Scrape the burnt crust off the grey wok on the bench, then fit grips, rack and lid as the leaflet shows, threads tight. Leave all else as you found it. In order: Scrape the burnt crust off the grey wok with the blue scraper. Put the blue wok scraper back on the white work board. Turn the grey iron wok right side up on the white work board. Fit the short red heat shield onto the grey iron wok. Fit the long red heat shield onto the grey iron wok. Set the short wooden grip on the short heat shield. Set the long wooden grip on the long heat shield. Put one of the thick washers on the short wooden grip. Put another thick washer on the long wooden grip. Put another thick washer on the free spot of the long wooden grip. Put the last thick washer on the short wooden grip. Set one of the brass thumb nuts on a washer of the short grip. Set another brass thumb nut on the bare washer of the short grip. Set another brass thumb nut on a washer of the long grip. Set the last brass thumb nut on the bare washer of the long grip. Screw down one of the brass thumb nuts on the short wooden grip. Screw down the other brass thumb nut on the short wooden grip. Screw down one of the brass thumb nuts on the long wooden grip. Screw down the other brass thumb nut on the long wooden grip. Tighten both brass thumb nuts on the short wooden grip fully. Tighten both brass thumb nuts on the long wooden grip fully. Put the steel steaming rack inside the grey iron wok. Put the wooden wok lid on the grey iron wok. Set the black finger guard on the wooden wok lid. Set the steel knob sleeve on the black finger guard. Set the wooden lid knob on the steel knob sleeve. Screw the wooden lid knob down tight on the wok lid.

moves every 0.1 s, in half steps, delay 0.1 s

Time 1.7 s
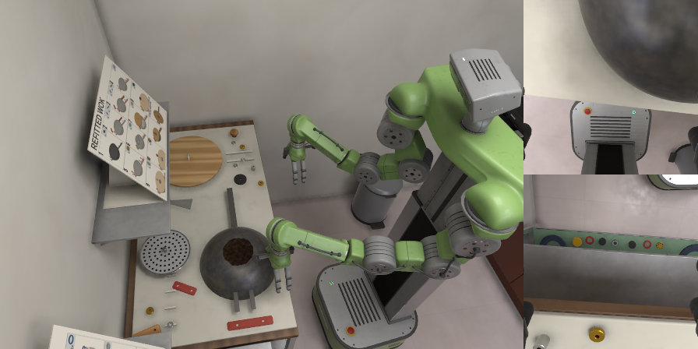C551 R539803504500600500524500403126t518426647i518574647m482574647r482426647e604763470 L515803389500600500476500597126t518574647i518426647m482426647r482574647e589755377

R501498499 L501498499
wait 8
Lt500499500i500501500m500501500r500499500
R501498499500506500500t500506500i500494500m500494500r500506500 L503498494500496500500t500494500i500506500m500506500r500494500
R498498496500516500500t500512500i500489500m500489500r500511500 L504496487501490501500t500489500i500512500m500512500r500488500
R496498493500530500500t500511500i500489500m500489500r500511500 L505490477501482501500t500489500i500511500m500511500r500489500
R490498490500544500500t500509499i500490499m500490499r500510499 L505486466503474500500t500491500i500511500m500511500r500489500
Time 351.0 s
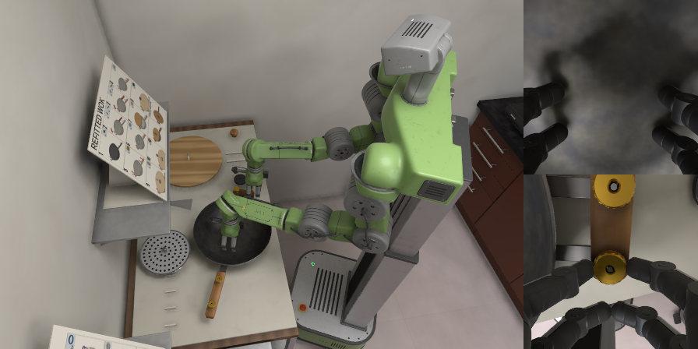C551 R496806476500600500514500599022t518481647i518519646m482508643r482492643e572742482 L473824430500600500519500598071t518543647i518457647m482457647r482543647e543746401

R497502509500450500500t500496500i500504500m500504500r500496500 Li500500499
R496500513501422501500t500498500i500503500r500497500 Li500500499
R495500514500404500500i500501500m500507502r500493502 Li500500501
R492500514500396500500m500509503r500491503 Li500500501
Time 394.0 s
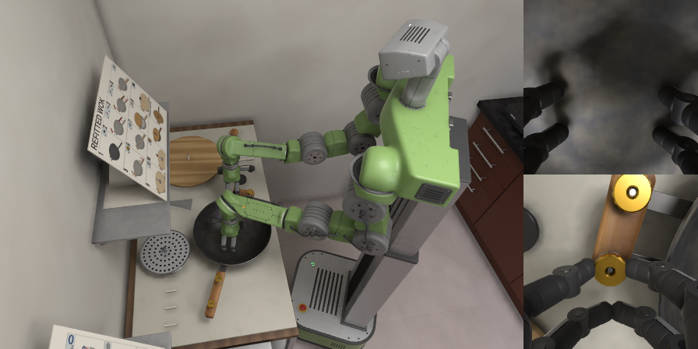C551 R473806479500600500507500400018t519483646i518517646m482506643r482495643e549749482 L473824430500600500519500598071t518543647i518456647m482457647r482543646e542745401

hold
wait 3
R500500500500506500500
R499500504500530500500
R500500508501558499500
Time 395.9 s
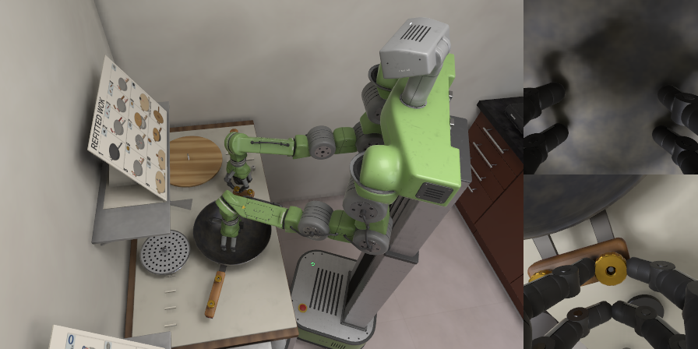C551 R480806483500600500418500557022t519481646i518519647m482508643r482493643e557742484 L473824430500600500519500598070t518543647i518457646m482457646r482543646e542744401

R496500502500474500500t500498500i500501500m500502500r500498500
R490500505500440500500t500496500i500503500m500504500r500496500 Li500500501
R485502505500410500500t500498500
R482502502500388500500m500507502r500492502
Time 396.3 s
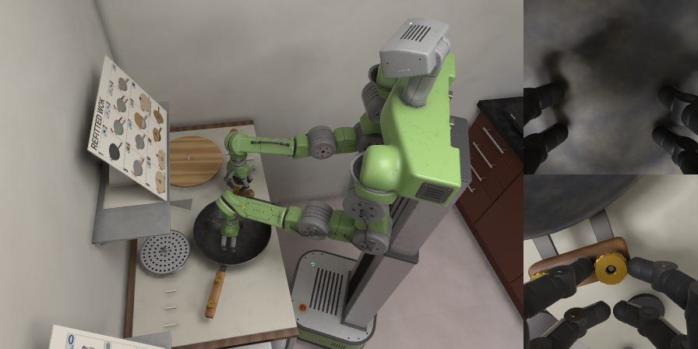C551 R480806483500600500409500542026t519479646i518521647m482510643r482491643e556743484 L473824430500600500519500598070t518543647i518457646m482457646r482543646e542744401

R480500498500378500500m500509503r500491503
R481500496500376500500m500508503r500491503
R483500492500376500500m500506502r500494502
R484500488500376500500r500496501
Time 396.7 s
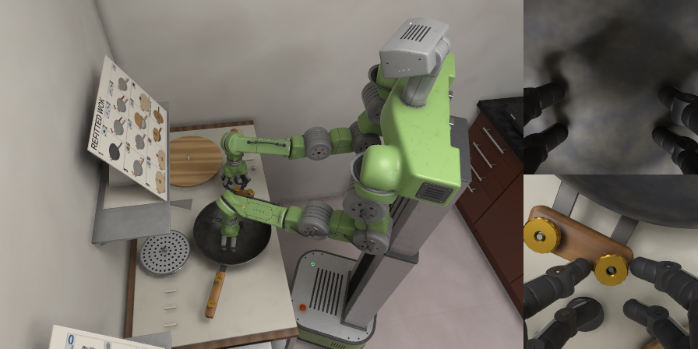C551 R476806483500600500407500463029t519478646i518523647m482519646r482482646e553745484 L473824430499600500519500598070t518543647i518457647m482457646r482543646e542744401

R487500485500376500500m500502500
R490500482500380500500t499503500i500497500m500497500r500503500
R494502483500396500500t499508500i500491500m500495500r500505500 Lm500496501
R497500486500418500500t500505500i500493500
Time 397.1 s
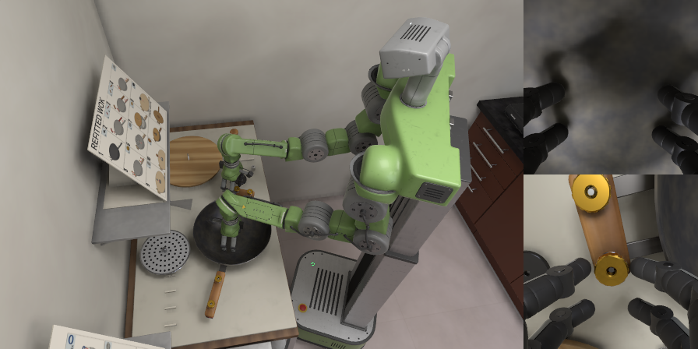C551 R474806481500600500468500405028t519479646i518522647m482521647r482479647e550746483 L473824430499600500519500598070t518543647i518457647m482457646r482543646e542744401

R498500493500452500500t500499500i500494500m500495500r500505500
Ri500499499m500495500r500505500e499512499 Le504508498
Rt500503499i500496498m500499499r500501499
Rt500509498i500489496m500493497r500507497
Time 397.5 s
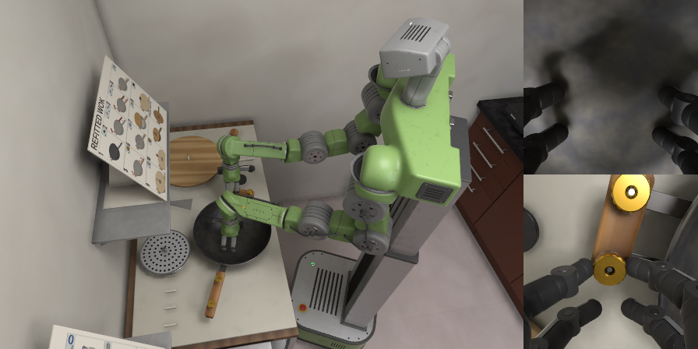C551 R473806479500600500506500400023t518480647i518519647m482514647r482486646e549749482 L473824430499600500519500598070t518543647i518457647m482457646r482543646e542744401

R499500501500502500500t500514496i500481493m500487494r500513494
R500500500500506500500t500515494i500477491m500483493r500516493
R500500503500530500500m500489495
R500500508500558500500
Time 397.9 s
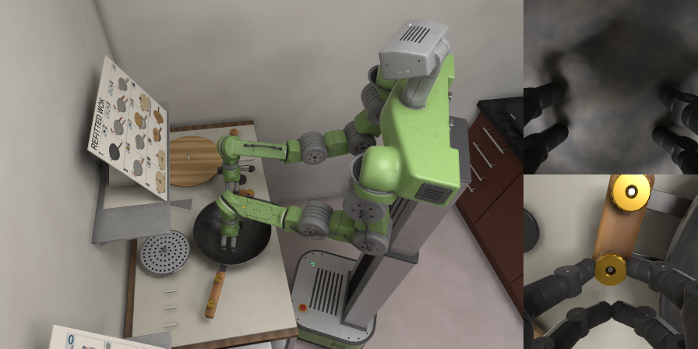C551 R473806479500600500503500400018t518483647i518517647m482506643r482494643e550748482 L473824430499600500519500598070t518543647i518457647m482457647r482543646e542744401

R503500514500588500500r500508496 Le504516498
R506500517501610499500
R510500515501622499500
R513500512500624500500
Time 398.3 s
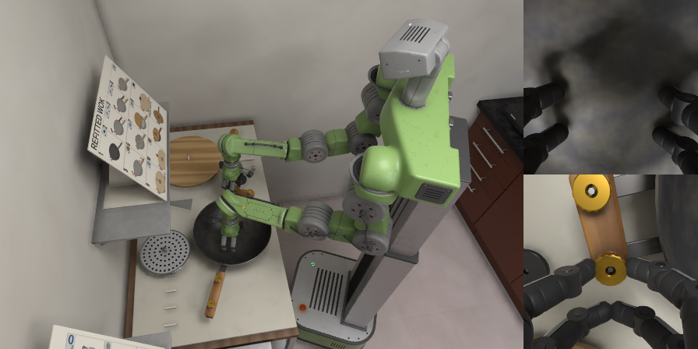C551 R474806482500600500441500419018t518483646i518517647m482506643r482494643e551746484 L473824430499600500519500598070t518543647i518457647m482457647r482543646e542745401

R516500509500624500500e516494504 Lr500502502
R517500505500624500500e517498502
R518500501500624500500
R518500498500620500500t500510496i500483493m500494497r500506497 Li500500499
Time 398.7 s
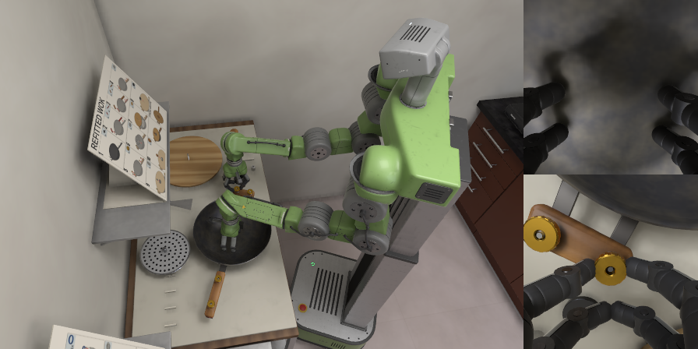C551 R477806484500600500400500493018t518483646i518517647m482506643r482494643e555745484 L473824430500600500519500598070t518543647i518457647m482457647r482543647e542744401

R515502495500604500500t500504499i500494498m500498499r500502499
R511500494500582500500t500499500i500501500m500501500r500499500
R506500497499548499500t500499500i500501500m500501500r500499500 Li500500501r500502501
R501500499499512499500t500498500i500501500m500502500r500498500 Li500500501
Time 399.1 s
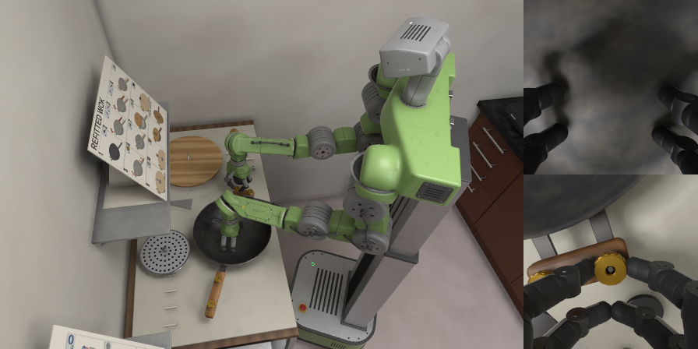C551 R480806483500600500418500557021t518482647i518519647m482507643r482493643e557743484 L473824430500600500519500598070t518543647i518457646m482457646r482543647e542744401

R494500503501472499500t500498500i500502500m500502500r500498500
R489500503500442500500t500495500i500504500m500507501r500493501
R484500502500410500500t500497499m500511502r500490502
R482500502500388500500t500499500i500502500m500511503r500490503
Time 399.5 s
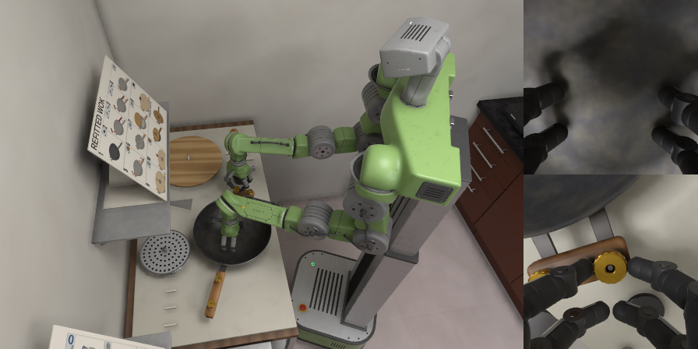C551 R480806483500600500409500542026t518479647i518521647m482510643r482490643e556743484 L473824430500600500519500598070t518543647i518457647m482457646r482543647e542744401

R482502499500378500500i500500499m500508502r500492502 Lr500503501
R481500496500376500500
R481500491500376500500r500497501
R484500488500376500500m500502501e484516496 Le504508498
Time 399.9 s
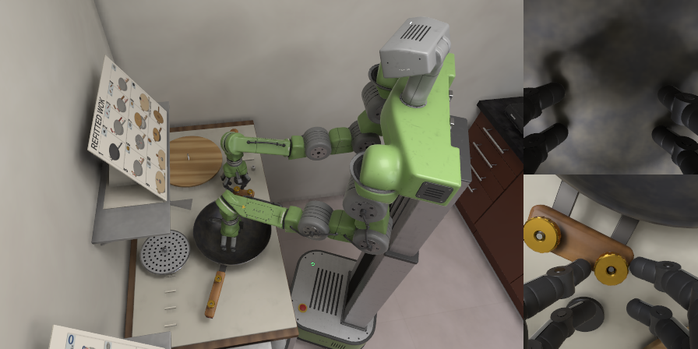C551 R476806484500600500407500463028t518478647i518522647m482521646r482479646e552745484 L473824430500600500519500598070t518543647i518457647m482457646r482543646e542744401

R487500485500376500500
R491500483500380500500t500503500i500498500m500498500r500502500
R494500483500396500500t500505500i500492500m500492500r500508500e496502496 Le506516497
R497502486500418500500t500505500i500490500m500493500r500505500
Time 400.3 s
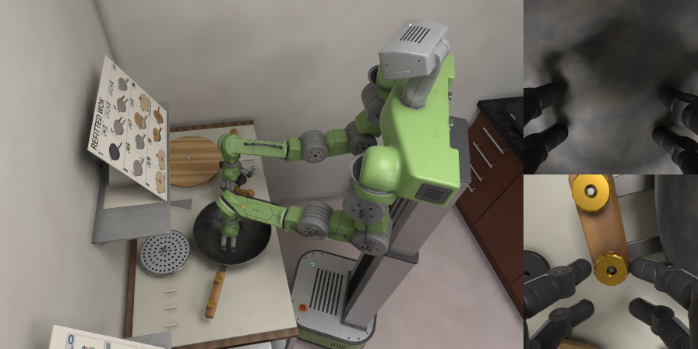C551 R473806481500600500468500405027t518479647i518522646m482522647r482478647e550747483 L473824430500600500519500598070t518543647i518457647m482457646r482543646e542744401

R500500492500452500500i500495500r500505500
R500500497t500502500i500498500m500498500
Rt500507497i500491496m500493497r500507497
Rt500512495i500484493m500486494r500514494
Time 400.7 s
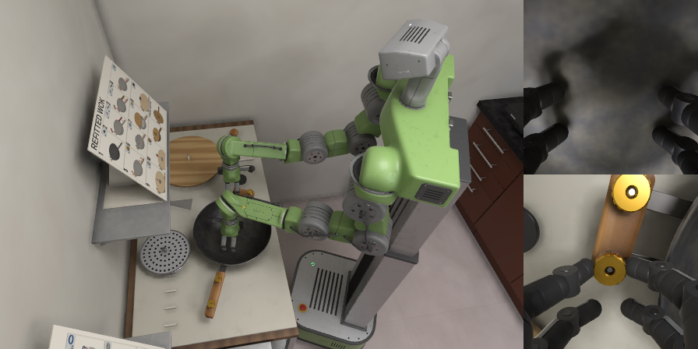C551 R473806479500600500507500400020t518481647i518518647m482515647r482485647e550748482 L473824430500600500519500598070t518543647i518457647m482457646r482543646e542745401

R500500500500504500500t500515494i500478491m500482492r500517492
R499500504500528500500i500479491m500488494
R499500510500560500500t500515494i500478491m500490496r500510496
R502500513500592500500
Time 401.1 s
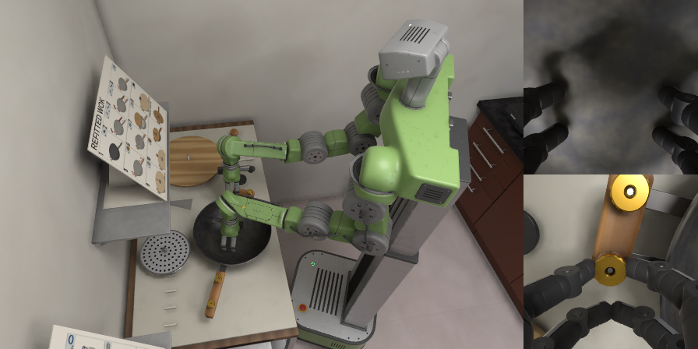C551 R473806480500600500494500400018t518483647i518517647m482505643r482494642e550747483 L473824430500600500519500598070t518543647i518457647m482457646r482543646e542745401

R505500515500612500500 Lm500495501
R510500515500620500500
R513500512500622500500
R516500509500624500500
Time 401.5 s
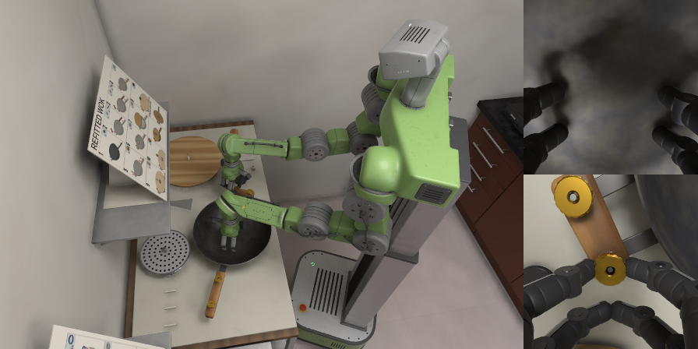C551 R474806482500600500433500426017t518483646i518517647m482506643r482494643e551745484 L473824430500600500519500598070t518543647i518457647m482457647r482543646e542745401

R516500507500624500500
R517500502501624499500
R517500499501620499500t500511496i500483494m500493497r500507497
R514500497500606500500t500504499i500494498m500497499r500503499
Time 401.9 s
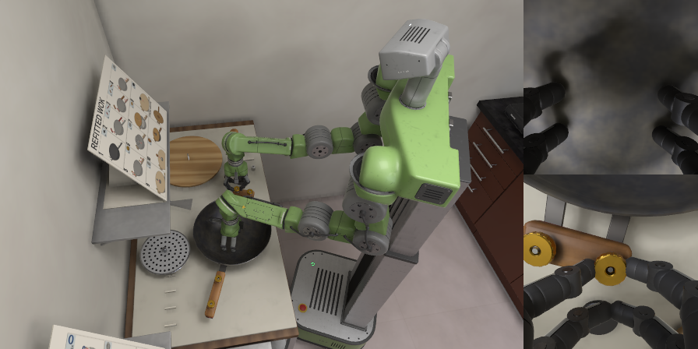C551 R478806484500600500401500514018t518483647i518517647m482506643r482494643e555741484 L473824430500600500519500598070t518543647i518457647m482457646r482543646e542745401

R511500494500582500500t500499500i500501500m500501500r500499500
R506500497500548500500m500501500r500499500
R501502499500514500500t500499500i500502500m500502500r500498500
R496502502499474499500t500498500i500502500m500502500r500498500
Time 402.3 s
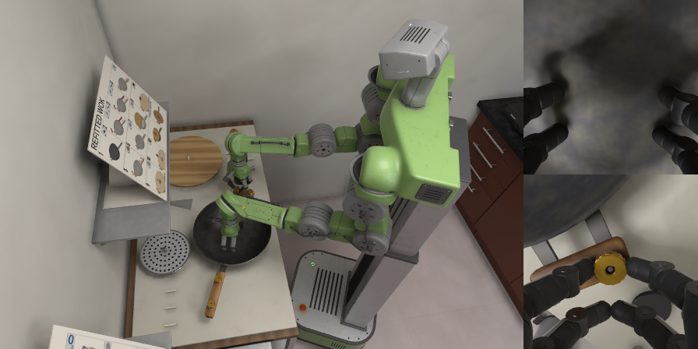C551 R480806483500600500419500559022t518481647i518519647m482507644r482492644e557740484 L473824430500600500519500598070t518543647i518457647m482457647r482543646e542745401

R492500503499440499500t500495500i500505500m500508501r500492501 Li500499500
R485500505500410500500m500511502r500489502
R482500502500388500500t500499499i500502499m500511502r500490502
R480500498500378500500m500508502r500493502 Lr500503502
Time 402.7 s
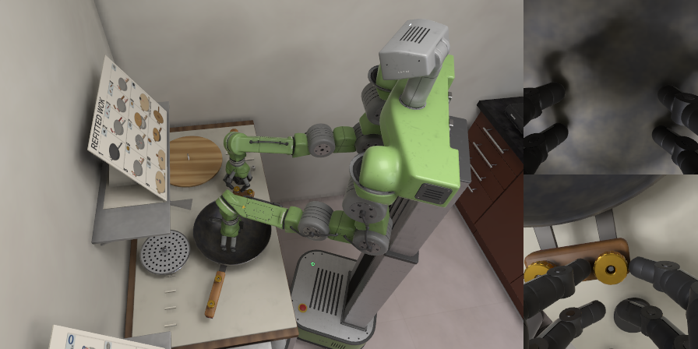C551 R478806484500600500401500516031t518477647i518523647m482516645r482484645e554741484 L473824430500600500519500598070t518543647i518457646m482457646r482543646e542745401

R480500495500376500500t500501500i500499500r500496501
R483502492500376500500r500497501
R484500488500376500500
R487500485500376500500m500501500
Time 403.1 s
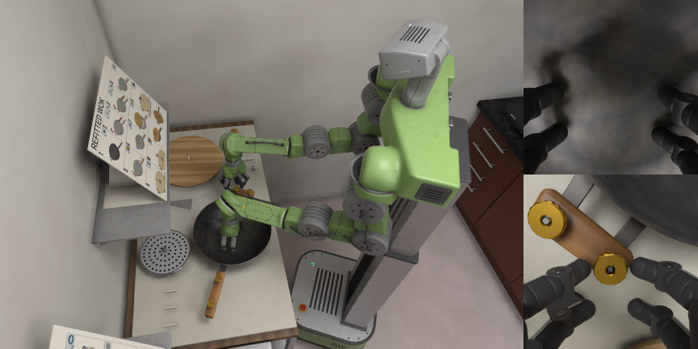C551 R475806483501600500424501435029t518478647i518523647m482522647r482478646e551743484 L473824430500600500519500598071t518543647i518457646m482457647r482543647e542745401

R491500483500380500500t500503500i500497500m500497500r500503500
R495500485500396500500t500506500i500494500m500495500r500505500 Li500500501
R497500486500418500500r500505500
R498500493500452500500t500506500i500499500m500495500r500505500
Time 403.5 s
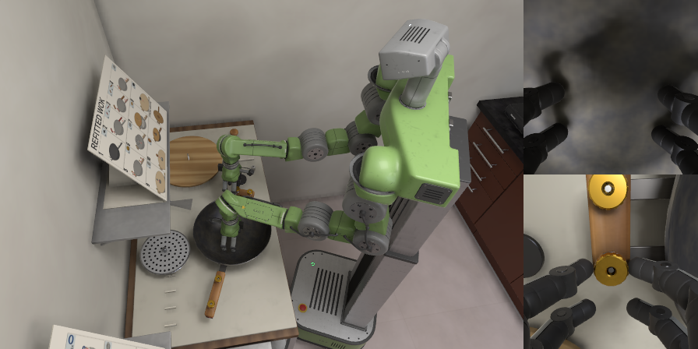C551 R473806480500600500485500401024t518481647i518520647m482519647r482480647e550745483 L473824430500600500519500598071t518543647i518457647m482457647r482543647e542745401

Rt500500499m500495500r500505500
Rt500502499i500497499m500498500r500502500 Lr500504501
Rt500507497i500489496m500494497r500507497
R499500499500502500500t500513496i500482493m500487494r500513494
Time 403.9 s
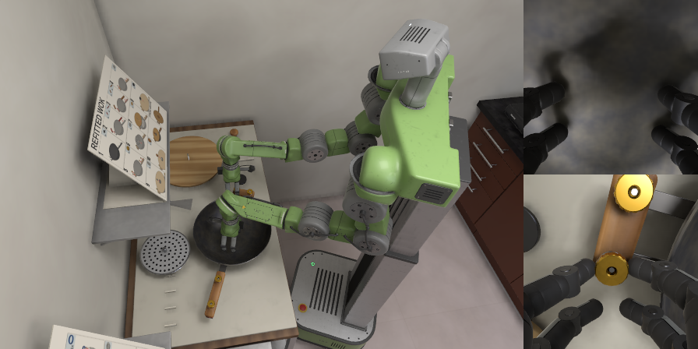C551 R473806479500600500507500400022t518482647i518520647m482514647r482486647e549746482 L473824430500600500519500598071t518543647i518457647m482457647r482543647e542745401

R499500499500508500500t500516494i500477491m500483492r500517492
R500500503500530500500m500488495
R500500508500558500500r500509496
R502500513500588500500 Li500500499
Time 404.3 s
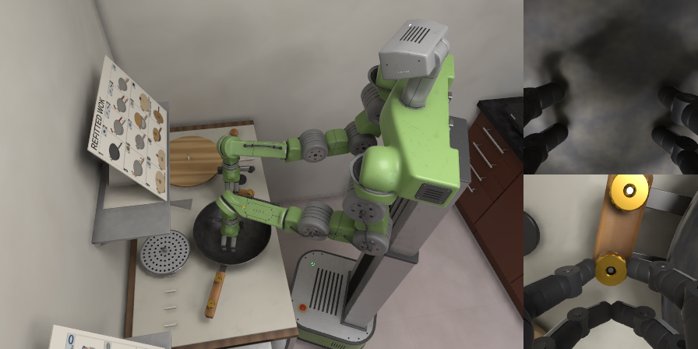C551 R473806480500600500498500400018t518483647i518518646m482506643r482494643e550745482 L473824430500600500519500598070t518543647i518457647m482457647r482543647e542745401

R506500514500610500500
R509500514500622500500 Lr500504501
R513500512500624500500
R516500509500624500500 Li500500501
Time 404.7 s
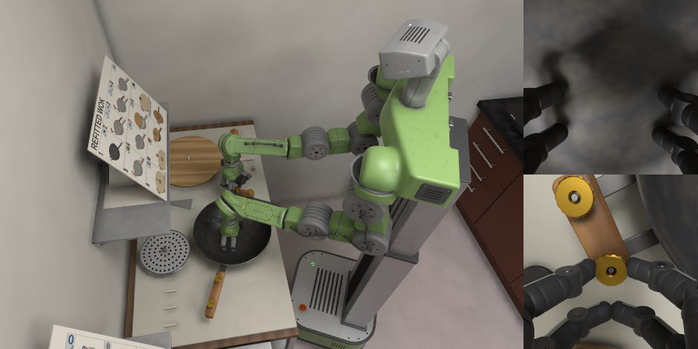C551 R475806483500600500425500434018t518483647i518518647m482506643r482494643e552742484 L473824430500600500519500598070t518543647i518457646m482457647r482543647e542745401

R517500505500624500500
R517500502500624500500
R517500499500620500500t500512496i500484494m500493497r500507497 Lr500504500
R514500497500604500500t500504499i500494498m500498499r500502499
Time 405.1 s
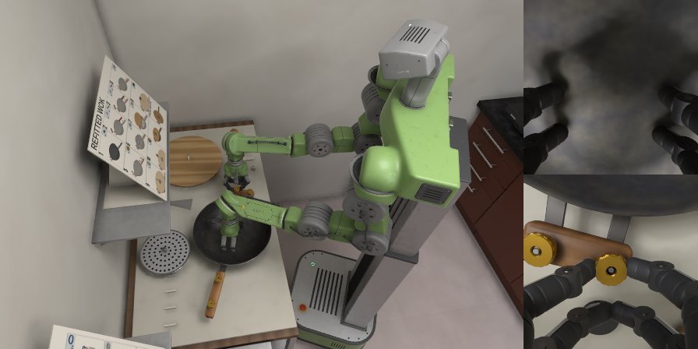C551 R478806484500600500401500514018t518483647i518518647m482506643r482494643e555739484 L473824430500600500519500598070t518543647i518457647m482457647r482543647e542745401

R510500495500582500500t500499500i500501500m500501500r500499500
R506500497500548500500i500501500m500501500r500499500
R501500499501514499500t500499499i500502500m500502500r500498500 Lr500503501
R496502502501474499500t500499499i500502500m500502500r500498500
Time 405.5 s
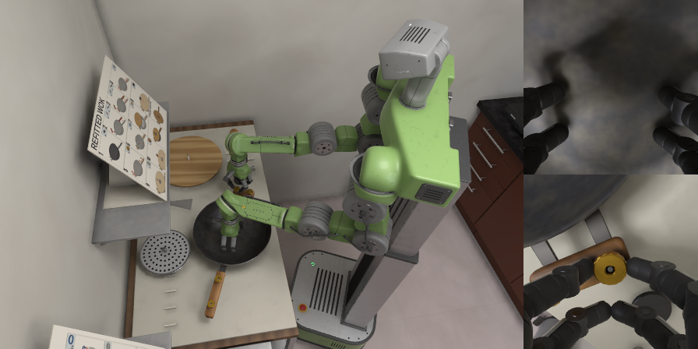C551 R480806483500600500419500558023t518481647i518520647m482507643r482493643e557738484 L473824430499600499519501598070t518543647i518457647m482457646r482544646e542745401

R490502505500440500500t500496500i500505500m500508501r500492501 Li500499500r500503502
R486500503499410499500t500496500i500504500m500511502r500490502
R482500502499388499500t500498500i500501500m500510503r500490503
R480500498500378500500m500507502r500493502
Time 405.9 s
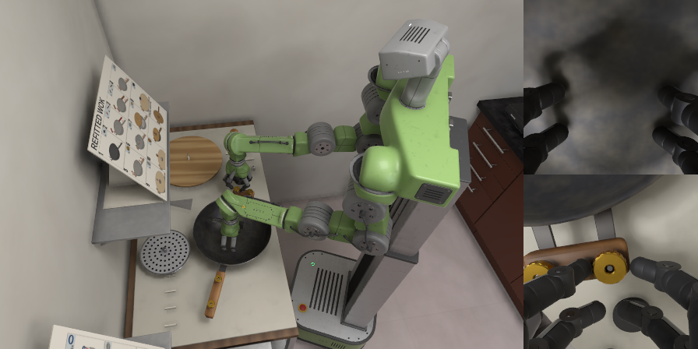C551 R478806484501600500401501516031t518477647i518524647m482516645r482484645e554739484 L473824430500600500519500598070t518543647i518457647m482457646r482543646e542745401

R481502496500376500500m500505502r500495502
R481500491500376500500m500503501r500497501
R484498488500376500500
R488500483500376500500
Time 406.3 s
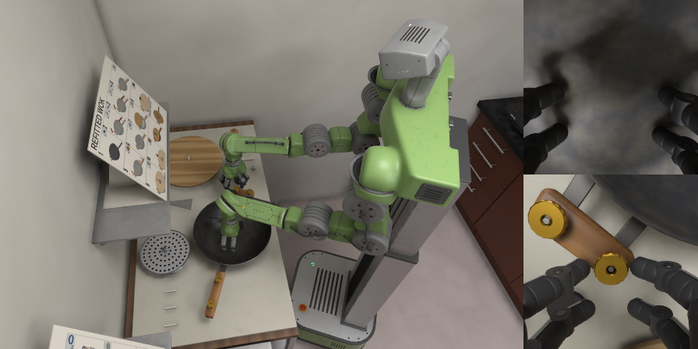C551 R475806483501600500417501444030t518477647i518523647m482522647r482479647e551741484 L473824430500600500519500598070t518543647i518457646m482457646r482543646e542745401

R491502483500380500500t500503500i500496500m500497500r500503500
R494500483499396501500t500509500i500491500m500495500r500506500
R497500486500418500500t500505500i500494500m500494500
R500500492500452500500t500505500m500494500r500506500
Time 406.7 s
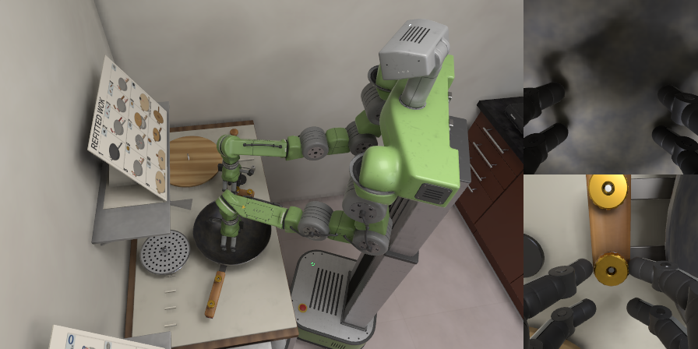C551 R473806480500600500485500401023t518481647i518520647m482520647r482481647e550743483 L473824430500600500519500598070t518543647i518457646m482457646r482543646e542745401

Rt500500499i500499499m500494500r500505500
Rt500506498i500490497m500494498r500506498
Rt500512495i500483493m500488494r500512494
R500500500500506500500t500516493i500477490m500484491r500517491
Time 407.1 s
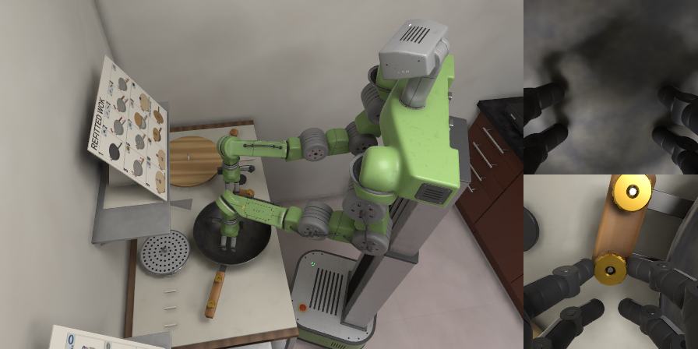C551 R473806479500600500506500400021t518482647i518519647m482512646r482487646e550744482 L473824430500600500519500598070t518543647i518457646m482457646r482543646e542745401

R499500504500528500500t500515494m500488494r500513494
R500500508500558500500t500515494i500478491 Lr500504502
R503500514500590500500 Li500500501
R506500517500612500500
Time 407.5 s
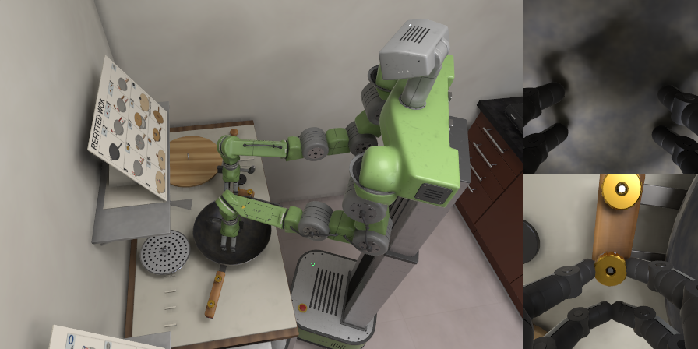C551 R473806480500600500479500402018t518483646i518517647m482506643r482495643e550742483 L473824430500600500519500598070t518543647i518457646m482457646r482543647e542745401

R510500515500622500500
R513500512500624500500
R516500509501624499500
R517500505501624499500 Lm500495501
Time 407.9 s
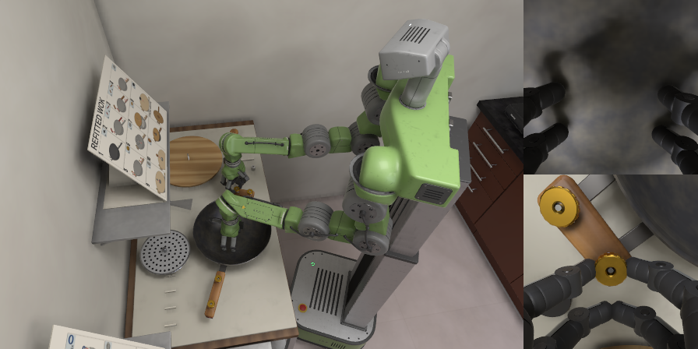C551 R476806483500600500413500451018t518484646i518517647m482506643r482495643e552739484 L473824430500600500519500598070t518543647i518457647m482457647r482543647e542745401

R518500501500624500500 Lr500504501
R517500499500620500500t500511496i500483494m500493497r500507497e518504501 Le504508498
R514500497500604500500t500504499i500494498m500498499r500502499e514508500
R510500495500582500500t500499500i500501500m500501500r500499500e510504498
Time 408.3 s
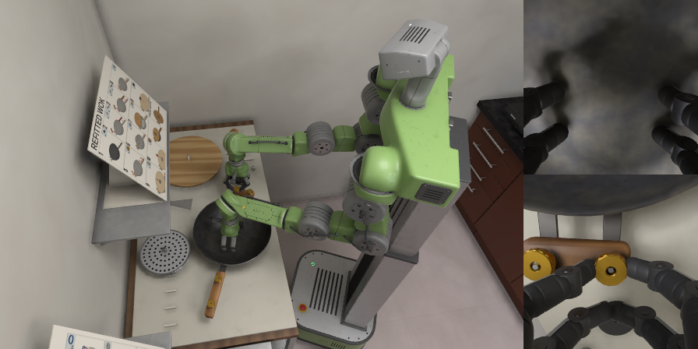C551 R479806484500600500403500525018t518484646i518517647m482506643r482495643e555738484 L473824430500600500519500598070t518543647i518457647m482457647r482543647e542745401

R506500497500548500500i500501500m500501500r500499500
R501502499499514499500t500499500i500502500m500502500r500498500 Li500499500
R494500500499474499500t500498500i500502500m500502500r500498500
R490500502500440500500t500495500i500505500m500507501r500493501
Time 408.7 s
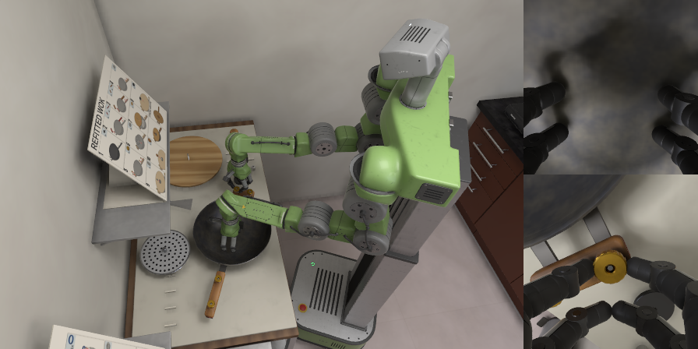C551 R480806483500600500419500559022t518481647i518519647m482508643r482493643e557739484 L473824430499600500519500598070t518543647i518457647m482457647r482543647e542744401

R486500503500408500500i500503499m500510502r500489502 Lr500504501
R483502503500388500500t500498500m500510503r500489503
R479500499500380500500m500508502r500492502
R480500495500376500500r500495501
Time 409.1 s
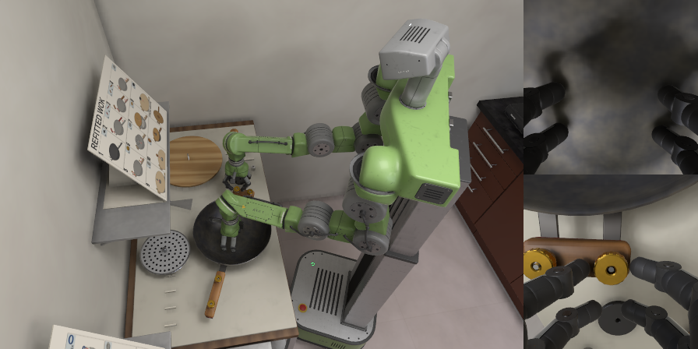C551 R477806484500600500400500494030t518477647i518523646m482519646r482482646e553741484 L473824430500600500519500598070t518543647i518457647m482457647r482543647e542744401

R481500491500376500500
R484500488500376500500
R487500485500376500500
R491500483500380500500t500504500i500498501m500498501r500502501
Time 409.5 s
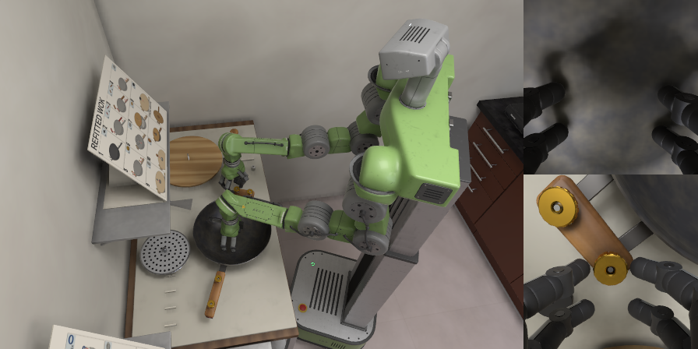C551 R474806482501600500440501420030t518477647i518523646m482522646r482478646e550743483 L473824430500600500519500598070t518543647i518457647m482457647r482543647e542744401

R494500483500396500500t500509500i500493501m500493501r500508501
R497500486500418500500t500506500i500489500m500491500r500507500
R500500492500452500500t500501500i500494500m500494500r500506500 Li500500499
Rt500505498i500495498m500497498r500504498
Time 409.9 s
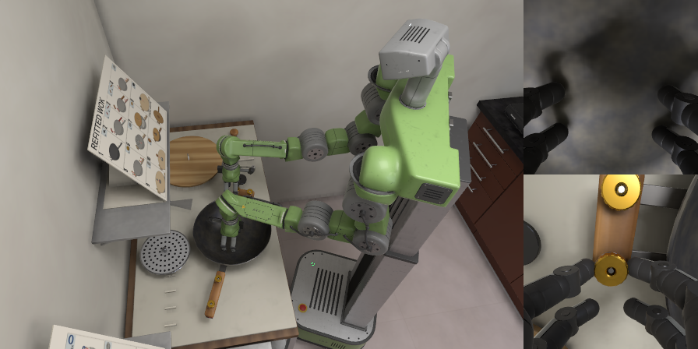C551 R473806479500600500503500400021t518482648i518518648m482515647r482484647e549745482 L473824430500600500519500598070t518543647i518457647m482457647r482543647e542744401

Rt500511496i500488495m500491496r500510496
R500500500500502500500t500516494i500481492m500485493r500516493 Li500500501
Rt500516493i500479491m500485493r500516493 Li500500501r500504501
R500500500500506500500r500510495
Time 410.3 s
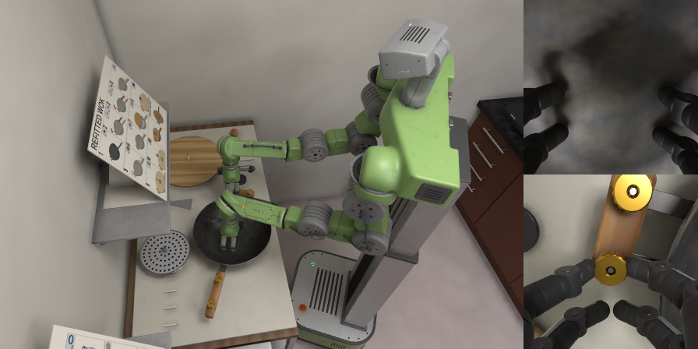C551 R473806479500600501506501400018t518483647i518518647m482507643r482493643e550745482 L473824430500600500519500598070t518543647i518457646m482457647r482543647e542744401

R499500504500530500500m500491496 Lm500495500
R500500508500558500500t501514494e502498504
R503500511500588500500
R506500514500610500500 Lr500504501
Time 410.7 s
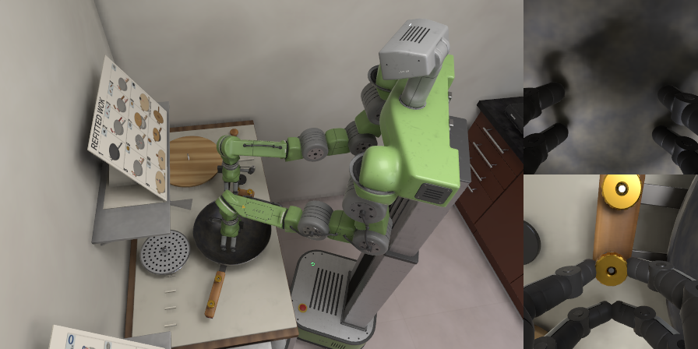C551 R473806480500600500479500402018t518484647i518518647m482506643r482495643e550744483 L473824430500600500519500598070t518543647i518457646m482457646r482543646e542744401

R510500515500622500500 Lm500495501
R513500512500624500500
R514500508500624500500
R517500505500624500500
